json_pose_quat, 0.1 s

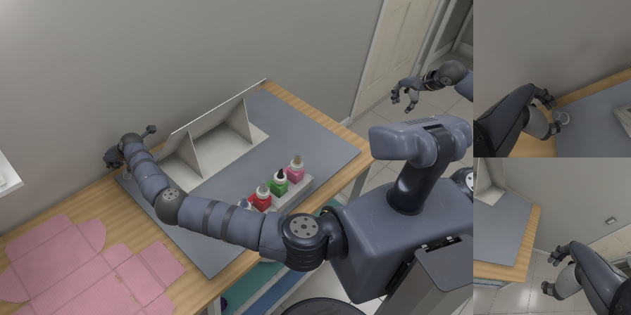R 490 -350 1113, 0 0 -100, 99 10 0, 40, tips 15 19 124, 24 74 125, 6 75 125, -10 40 66, -22 39 59. L 671 600 925, 1 0 -100, -81 -59 0, 30, tips 15 -26 124, 23 -71 125, 6 -71 125, -10 -40 66, -21 -39 59. Base. Camera -320 514 1985, 64 -21 -74, -31 -95 1
{"right": {"position": [0.490, -0.350, 1.113], "rotation": [0.000, -0.671, -0.742, 0.000], "gripper": 0.040, "thumb": [0.015, 0.019, 0.124], "index": [0.024, 0.074, 0.125], "middle": [0.006, 0.075, 0.125], "ring": [-0.010, 0.040, 0.066], "little": [-0.022, 0.039, 0.059]}, "left": {"position": [0.671, 0.600, 0.925], "rotation": [0.001, 0.892, -0.451, 0.004], "gripper": 0.030, "thumb": [0.015, -0.026, 0.124], "index": [0.023, -0.071, 0.125], "middle": [0.006, -0.071, 0.125], "ring": [-0.010, -0.040, 0.066], "little": [-0.021, -0.039, 0.059]}, "base": [0.000, 0.000, 0.000]}

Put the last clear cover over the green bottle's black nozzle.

{"right": {"rotation": [0.000, -0.670, -0.743, 0.000], "thumb": [0.014, 0.019, 0.124], "ring": [-0.010, 0.040, 0.065], "little": [-0.021, 0.039, 0.059]}, "left": {"position": [0.670, 0.601, 0.905], "gripper": 0.035, "thumb": [0.015, -0.022, 0.124], "ring": [-0.011, -0.040, 0.066], "little": [-0.021, -0.039, 0.060]}, "base": [0.000, 0.000, -0.001]}
